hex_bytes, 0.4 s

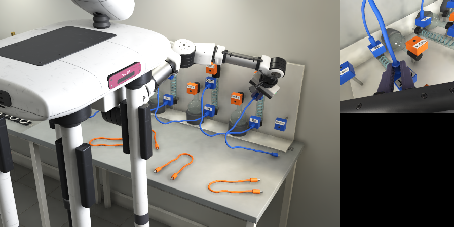R 369 753 1693, -18 79 59, -74 -50 45, 14. Base. Camera 999, 0 44 90, 100 -1 0

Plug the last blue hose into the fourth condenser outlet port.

88B8027B97F77F980FFFF8047FF801
